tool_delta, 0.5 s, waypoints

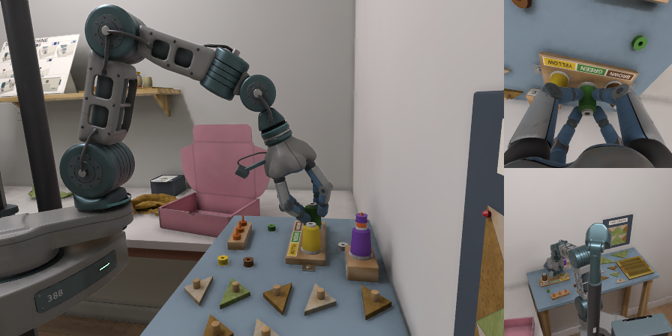R 113 226 659, 38 92 -1, 66 -26 71, 29, tips 0 -24 157, 23 0 158, 0 23 157, -25 0 157. Base. Camera 301, -1 20 98, 100 5 0

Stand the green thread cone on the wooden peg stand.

R504496513500500500485t500506497i490498496m500494498r509498497 B500500500
